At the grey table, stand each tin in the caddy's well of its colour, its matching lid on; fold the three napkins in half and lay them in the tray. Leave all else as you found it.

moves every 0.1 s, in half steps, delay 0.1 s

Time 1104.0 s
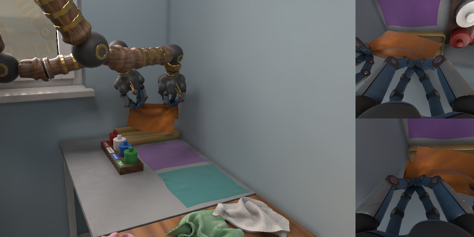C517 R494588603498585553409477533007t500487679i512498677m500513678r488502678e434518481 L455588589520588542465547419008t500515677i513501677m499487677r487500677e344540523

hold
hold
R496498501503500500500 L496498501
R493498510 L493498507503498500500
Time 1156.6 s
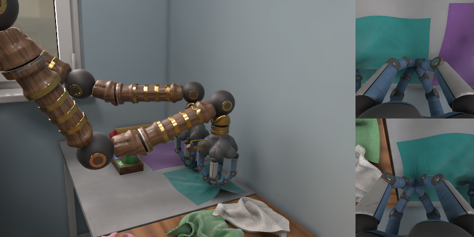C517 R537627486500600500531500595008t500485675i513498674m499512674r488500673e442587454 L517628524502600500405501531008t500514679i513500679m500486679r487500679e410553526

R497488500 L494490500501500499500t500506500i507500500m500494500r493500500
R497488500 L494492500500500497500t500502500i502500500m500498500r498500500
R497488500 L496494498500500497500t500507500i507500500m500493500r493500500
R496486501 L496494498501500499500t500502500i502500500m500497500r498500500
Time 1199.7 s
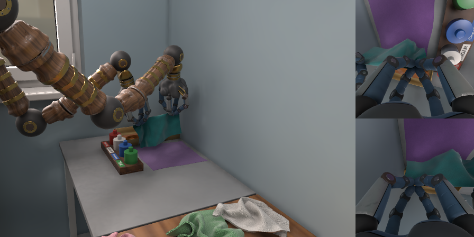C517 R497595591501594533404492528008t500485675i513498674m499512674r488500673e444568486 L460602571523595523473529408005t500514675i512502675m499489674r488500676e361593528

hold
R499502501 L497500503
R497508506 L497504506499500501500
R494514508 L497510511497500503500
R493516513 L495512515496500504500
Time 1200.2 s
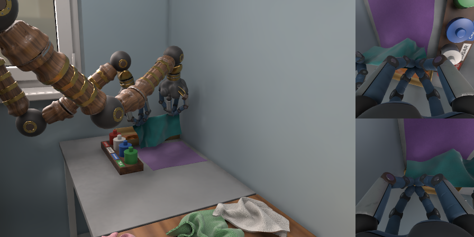C517 R497596592501594533404492528008t500485675i513498674m499512674r488500673e444567486 L460602571522595522473528408005t500514675i512502675m499489674r488500676e361593528

R494518517 L492512518496500504500
R494520517 L491512520496500504500
R494520517 L491514520497498506500
R492518518501500501500 L492512521498498507500
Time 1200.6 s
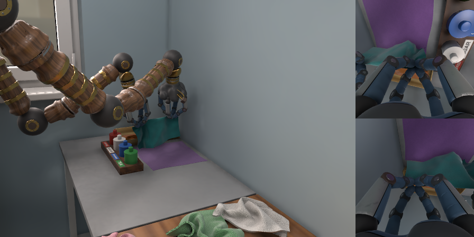C517 R496602596501594533404491528008t500485675i513498674m499512674r488500673e443566488 L459606576519596519472524407005t500514675i512502675m499489674r488500676e362592530

R491516520503500503500 L492512521500500506500
R492514521503500503500 L491510522500500506500
R491512522503500503500 L489510524500500506500
R489512524504500502500 L491508525498500504500
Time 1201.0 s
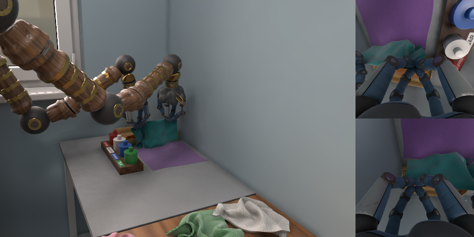C517 R494606602499594534405489528008t500485675i513498674m499512674r488500673e443564490 L457609581514597518471521407005t500514675i512502675m499489674r488500676e363591532

R488510522504500502500 L489506524
R488508522504500502500 L489504524500500503500
R489508524504500502500 L488506525500500503500
R489508524504500502500 L488506525500500503500
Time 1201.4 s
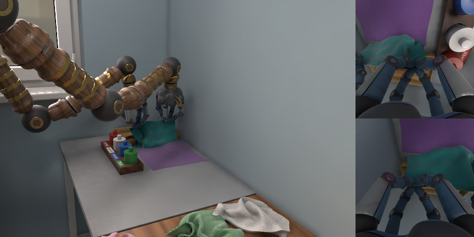C517 R492609607498593536405487528008t500485675i513498674m499512674r488500673e442562493 L455611587511598517471520407005t500514675i512502675m499489674r488500676e364591535

R488508522507500502500 L487506524
R485508522507500502500 L489504524501498501500
R487508524506500503500 L489506524503498503500
R489508524506500503500 L487506524503500503500
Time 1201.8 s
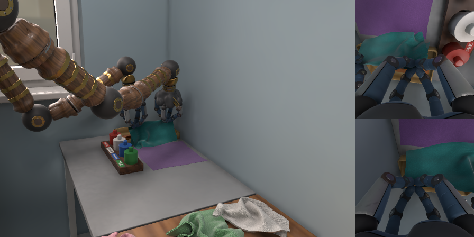C517 R489611613496592540405484527008t500485675i513498674m499512674r488500673e441561495 L452613593509598517471519406005t500514675i512502675m499489674r488500676e363590536

R489510521506498503500 L487508524503500503500
R487510521506498503500 L488508522503500503500
R488510519507500504500 L488508519504500504500
R488510517507500504500 L490508518504500504500
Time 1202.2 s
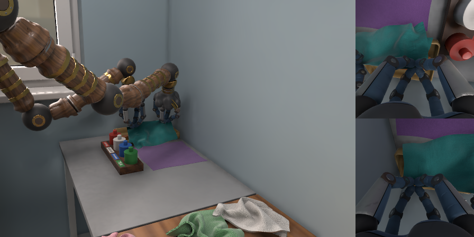C517 R486614619493590543405480526008t500485675i513498674m499512674r488500673e441558497 L449615599507598519470520407005t500514675i512502675m499489674r488500676e363590538

R493506513 L491506514503500503500
R494502508503500503500 L494502508504498502500
L497500503
hold
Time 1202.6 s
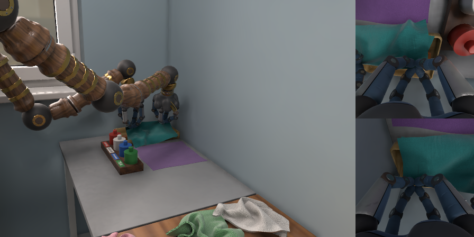C517 R485616622490589545406477525008t500485675i513498674m499512674r488500673e441557498 L448616602505597522471522407005t500514675i512502675m499489674r488500676e362590538

hold
R500498497
hold
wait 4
R497500500 L499500501
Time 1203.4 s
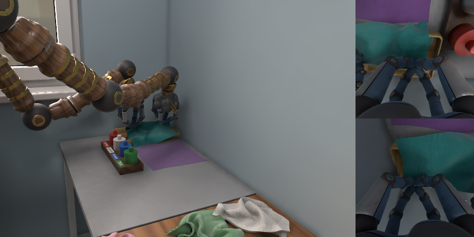C517 R485616622491589546406477525008t500485675i513498674m499512674r488500673e441557498 L448616602505597522471522407005t500514675i512502675m499489674r488500676e362590538

R496502504503500500500 L497504506500500503500
R493506510504500502500 L493506510501500504500
R490510512506500503500 L491506514504500504500
R490508515506498503500 L491508517506500503500
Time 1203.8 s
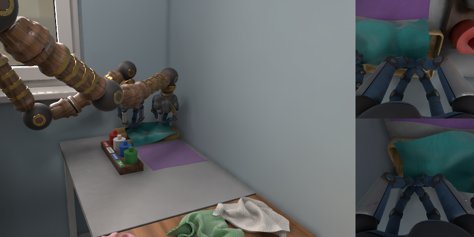C517 R484617625489587548406475524008t500485675i513498674m499512674r488500673e441556499 L446618605502597523470523407005t500514675i512502675m499489674r488500676e362590539

R490508515506498503500 L490508518507500504500
R490508515508500503500 L487508518507500504500
R488508517508500503500 L488508517510500505500
R488508517508500503500 L488508517511498506500
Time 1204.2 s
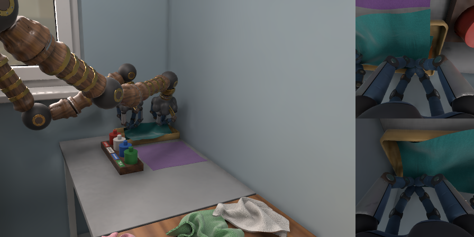C517 R481620629487584552407472522008t500485675i513498674m499512674r488500673e441554501 L444620610499596529469527409005t500514675i512502675m499489674r488500676e361590539

R488506517508500503500 L490508518511498506500
R487508515508500503500 L490508518513500505500
R488506517510500502500 L490506515514500506500
R490506515510500502500 L490506515513500507500
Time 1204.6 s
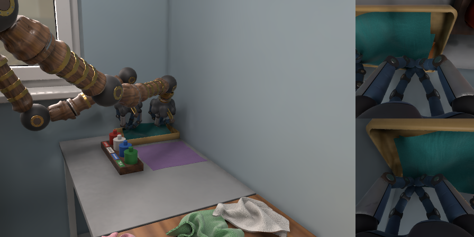C517 R479622634485581557407468520008t500485675i513498674m499512674r488500673e440553502 L441622614494593537469533411005t500514675i512502675m499489674r488500676e360591538

R490506515510500505500 L490504518513498507500
R491504514510500505500 L490504518513498507500
R491502511508500503500 L492504515511500506500
R491502508507500502500 L494502511510500505500
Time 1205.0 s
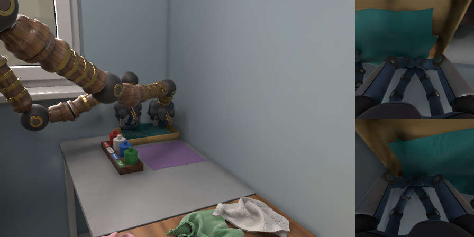C517 R477624639482576562408464518008t500485675i513498674m499512674r488500673e440551504 L439624619489589545467539414005t500514675i512502675m499489674r488500676e360591538

R493498504 L494500505508500503500
L496498501
hold
hold
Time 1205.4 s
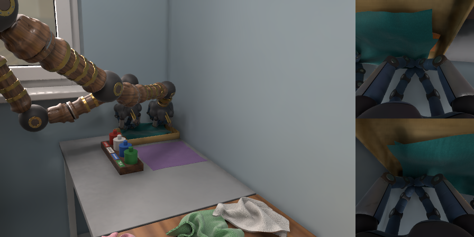C517 R476624640482575563408464517008t500485675i513498674m499512674r488500673e440550504 L438624620487587548467542415005t500514675i512502675m499489674r488500676e359592538

R499498496
hold
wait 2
R497496494
R499490493 L502492496499500499500
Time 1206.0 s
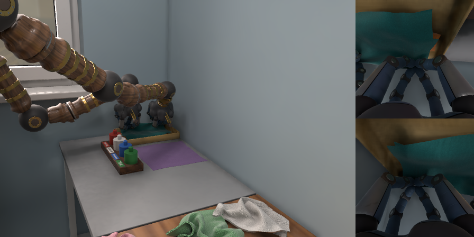C517 R476624640482575563408464517008t500485675i513498674m499512674r488500673e440550504 L438624620487587548467542415005t500514675i512502675m499489674r488500676e359592538

R500482489496500498500 L503484492496500496500
R506470483492500497500 L506472483490500493500
R508456476490500495500 L508460476488502490500
R509446472487502493500 L512450472489504488500
